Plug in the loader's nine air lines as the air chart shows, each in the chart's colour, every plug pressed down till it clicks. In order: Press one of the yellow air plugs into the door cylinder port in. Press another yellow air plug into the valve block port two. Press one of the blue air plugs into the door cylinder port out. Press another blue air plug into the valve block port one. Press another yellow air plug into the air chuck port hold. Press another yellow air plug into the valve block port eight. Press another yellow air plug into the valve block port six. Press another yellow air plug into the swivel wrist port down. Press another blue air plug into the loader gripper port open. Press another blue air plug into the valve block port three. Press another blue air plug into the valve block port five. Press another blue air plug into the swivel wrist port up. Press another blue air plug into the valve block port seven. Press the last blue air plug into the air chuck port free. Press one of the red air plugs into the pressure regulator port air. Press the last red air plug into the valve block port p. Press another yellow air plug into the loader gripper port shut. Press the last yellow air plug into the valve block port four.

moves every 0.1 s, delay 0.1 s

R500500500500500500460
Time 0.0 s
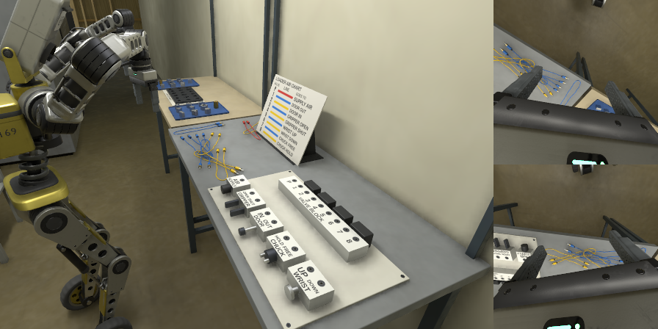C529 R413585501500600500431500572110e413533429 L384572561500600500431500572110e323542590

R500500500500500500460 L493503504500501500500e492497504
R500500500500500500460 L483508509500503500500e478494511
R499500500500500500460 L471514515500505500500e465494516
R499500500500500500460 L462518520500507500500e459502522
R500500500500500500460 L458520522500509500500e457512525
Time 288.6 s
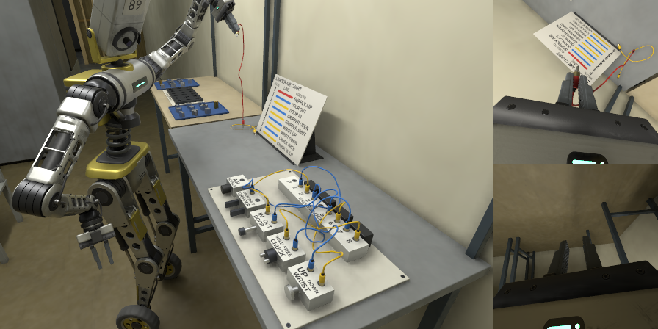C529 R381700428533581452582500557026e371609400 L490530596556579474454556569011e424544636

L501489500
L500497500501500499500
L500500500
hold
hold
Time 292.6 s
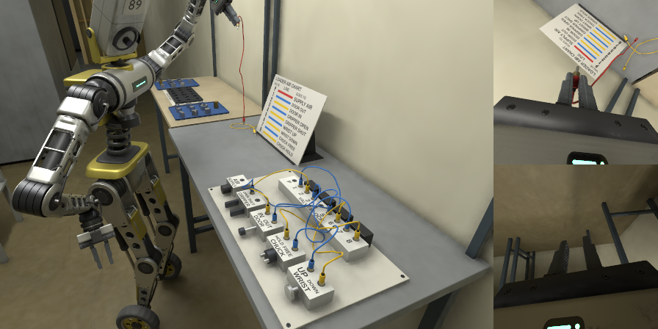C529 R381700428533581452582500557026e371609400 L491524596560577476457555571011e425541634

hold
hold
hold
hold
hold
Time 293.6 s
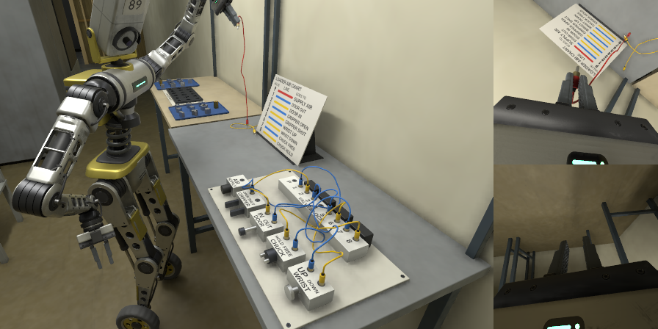C529 R381700428533581452582500557026e371609400 L491524596560577476457555571011e425541634

hold
hold
hold
hold
hold
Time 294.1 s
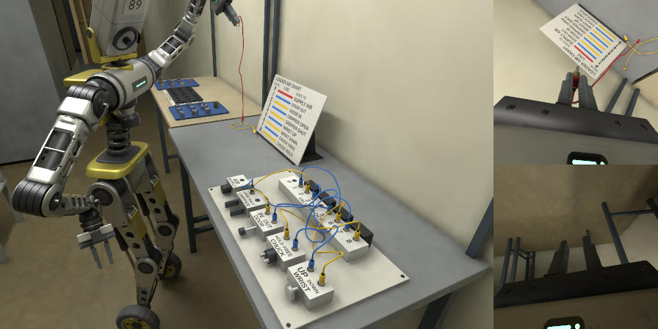C529 R381700428533581452582500557026e371609400 L491524596560577476457555571011e425541634

hold
hold
hold
hold
hold
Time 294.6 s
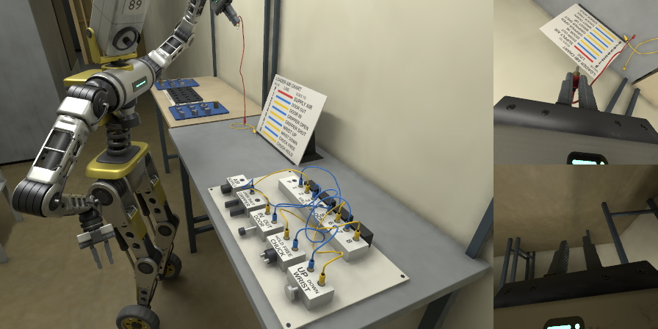C529 R381700428533581452582500557026e371609400 L491524596560577476457555571011e425541634

hold
hold
hold
hold
hold
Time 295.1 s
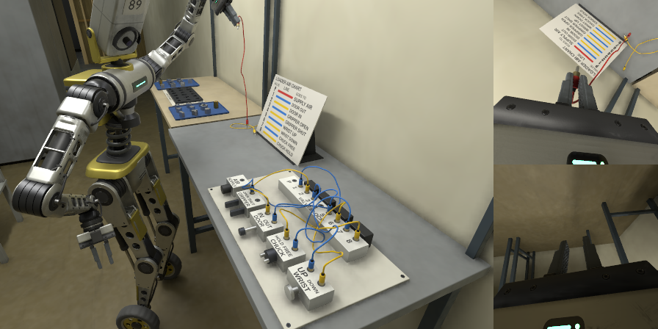C529 R381700428533581452582500557026e371609400 L491524596560577476457555571011e425541634

L500500498
L499503486501501499500
L498507473502502499500
L497511461504503499500
L497518455505505498500
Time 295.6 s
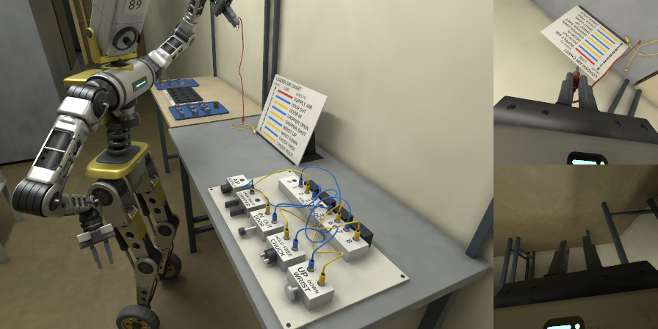C529 R381700428533581452582500557026e371609400 L490526590560577477458555573011e426541634

L498530460505505498500e503503500
L498541471505505498500e499509504
L499548482505505498500e495517509
L500552490505506498500
L500553491505506498500
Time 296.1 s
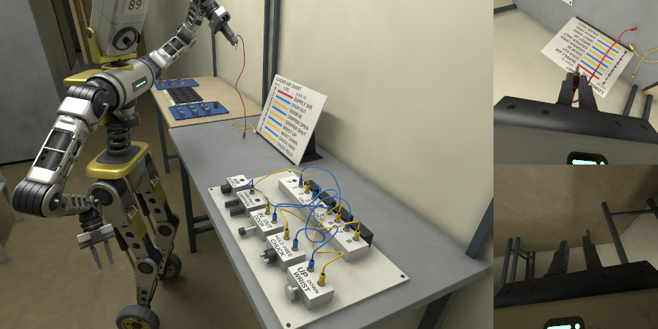C529 R381700428533581452582500557026e371609400 L489547571561576480468548582011e426546636

L499552489505505498500
L499551485505505499500
L500548480506505499500
L501542471506505498500
L502535461505505498500e529489482
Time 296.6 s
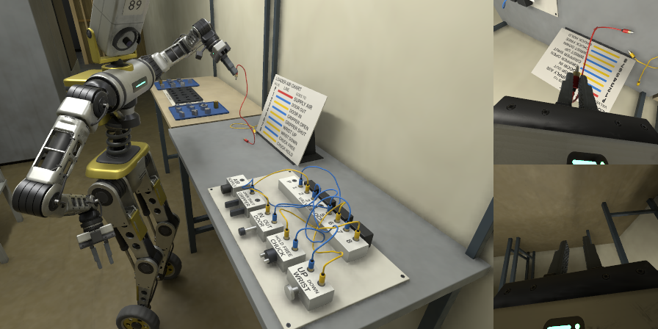C529 R381700428533581452582500557026e371609400 L489572564562576481477540589011e427553637

L503528455505505498500e537483473
L504522452506505498500
L504518450506505498500
L504515449505505498500
L503513448505505498500e535487448
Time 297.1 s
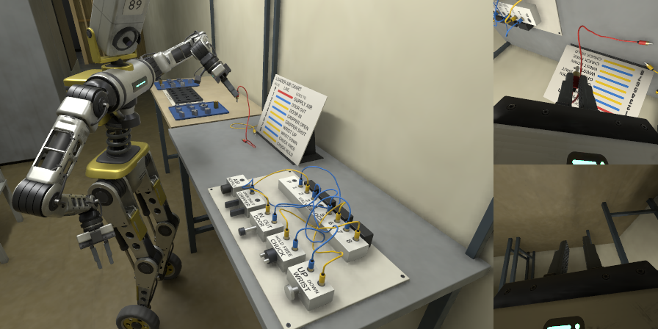C529 R381700428533581452582500557026e371609400 L491587540563576484487531594011e448545620

L504511448505505498500e530488445
L504509448505505498500e525493444
L504510448505505499500e521497444
L504512448506505499500e516500443
L504512448506505498500e511502443
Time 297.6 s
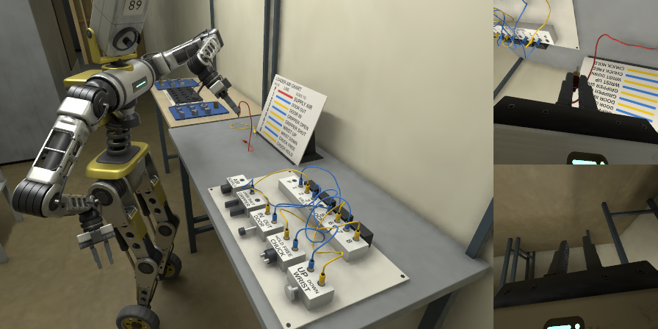C529 R381700428533581452582500557026e371609400 L493594511564576486496521598011e464541590

L504514449505505498500e507506446
L504517451505505498500e504510448
L504523454505506498500e501514451
L503530458506506499500e498518454
L502539468506505499500e498524463
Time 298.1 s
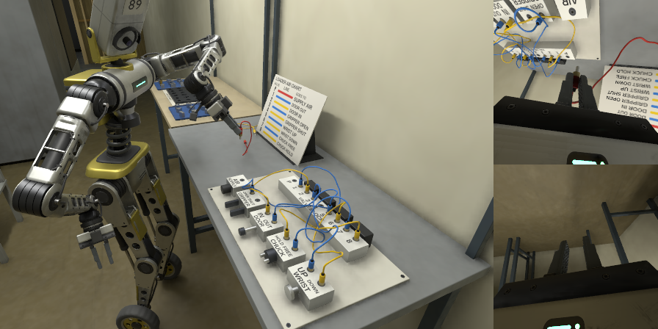C529 R381700428533581452582500557026e371609400 L495603483565575488506510599011e467545559

L501546480505505499500e498525471
L501545490504504499500
L501538496503503499500
L500529499502502499500
L500521500
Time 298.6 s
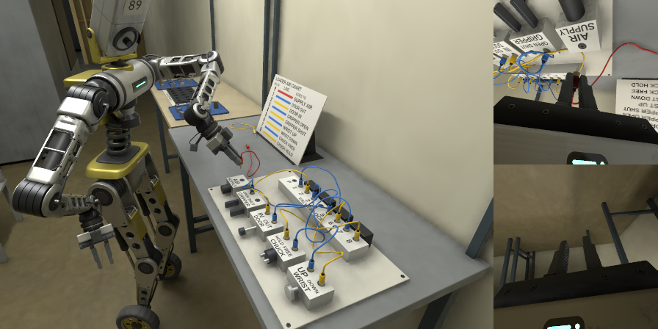C529 R381700428533581452582500557026e371609400 L495626473566575490514501599011e466558545

L500511500
hold
L500500501
hold
hold
hold
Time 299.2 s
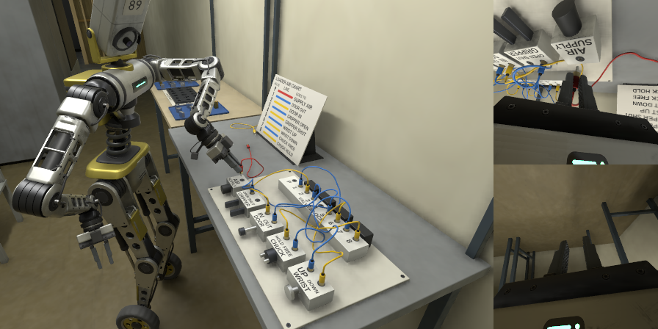C529 R381700428533581452582500557026e371609400 L495632473566575490515500599011e466561544

L502508501
L503515501
L502515500
L500511500e499504497
L499507500
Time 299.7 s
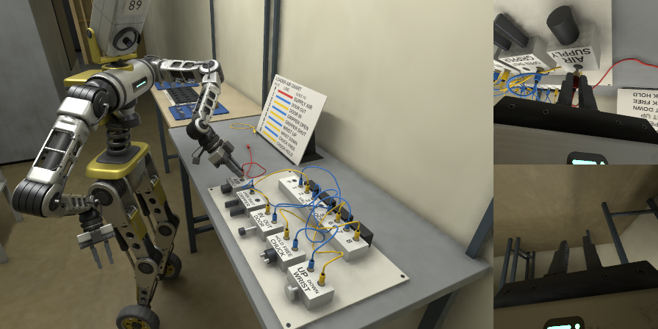C529 R381700428533581452582500557026e371609400 L496637473566575490515500599011e466565543

hold
hold
hold
L499506500
L499510500
L500513499
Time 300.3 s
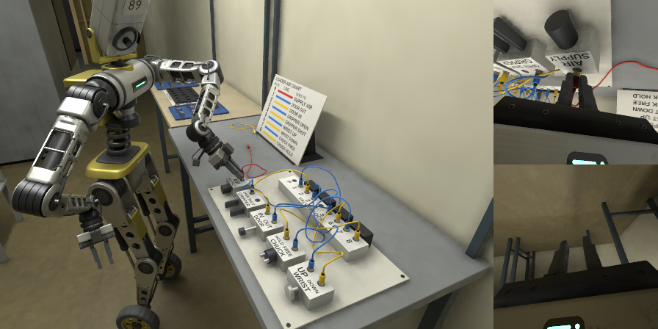C529 R381700428533581452582500557026e371609400 L496638473567574490515500599011e466565543

L500514499
hold
hold
L500505499
L500501499500501503515
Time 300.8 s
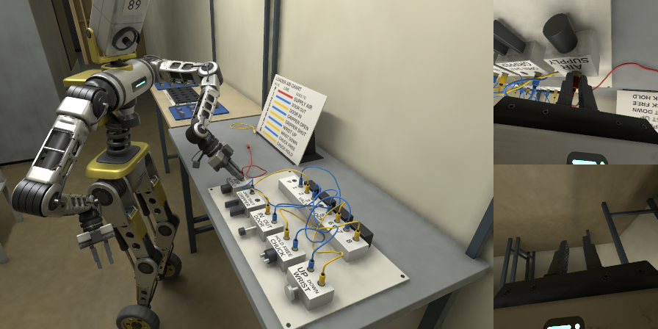C529 R381700428533581452582500557026e371609400 L496639473567573490514500599011e466566542

L499500499
hold
hold
L499498501
L493489502
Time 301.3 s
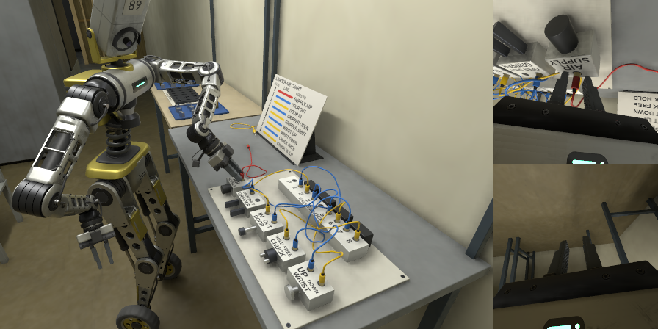C529 R381700428533581452582500557026e371609400 L496639473566575490515500599026e466566543

L487478503501500500500e500483502
L487468506506502502500e499474503
L490463510511503504500e498471504
L494463512514505505500
L498466513516506506503
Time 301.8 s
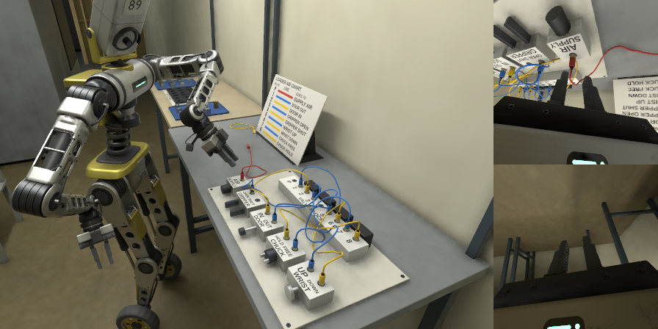C529 R381700428533581452582500557026e371609400 L490624476563578496519490598026e466556545

L502469517516506506500
L503472521515506507495
L504478527515506508500
L505485532515506508500
L505491534515506508500e501489517
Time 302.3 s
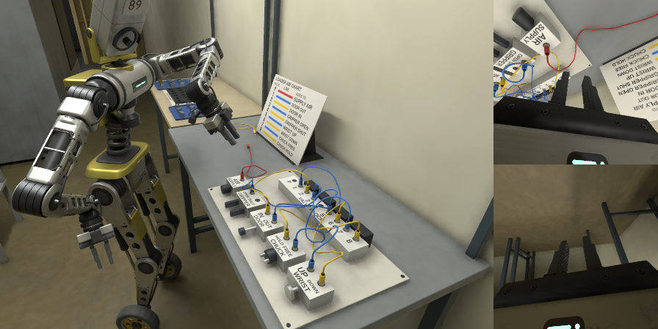C529 R381700428533581452582500557026e371609400 L491609488552584513533466588024e465546550

L505495535515506509500
L505497536514506509500
L505500536513507510500
L505502536513507510500
L505504536513506510500
